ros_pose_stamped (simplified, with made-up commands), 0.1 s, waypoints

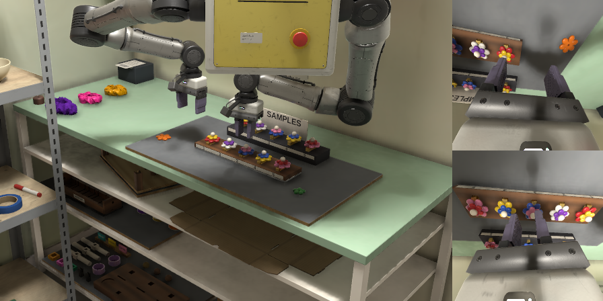R 269 44 124, 0 0 -100, 43 90 0, 27. L 400 217 157, 0 0 -100, 65 76 0, 70. Base. Camera -1465 89 836, 91 1 -41, 1 -100 1
right_pose: {position: {x: 0.2693, y: 0.0439, z: 0.1240}, orientation: {x: -0.221, y: -0.975, z: -0.001, w: 0.000}}
right_gripper: {position: 0.0270}
left_pose: {position: {x: 0.3998, y: 0.2171, z: 0.1568}, orientation: {x: 0.345, y: 0.939, z: 0.001, w: 0.000}}
left_gripper: {position: 0.0697}
base: {forward: 0.0000, left: 0.0000, turn_left: 0.000}

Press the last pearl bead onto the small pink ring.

right_pose: {position: {x: 0.2552, y: 0.0475, z: 0.1490}, orientation: {x: -0.219, y: -0.976, z: 0.002, w: -0.001}}
right_gripper: {position: 0.0670}
left_pose: {position: {x: 0.4007, y: 0.2168, z: 0.1570}, orientation: {x: 0.352, y: 0.936, z: 0.000, w: 0.000}}
base: {forward: 0.0000, left: -0.0004, turn_left: -0.001}
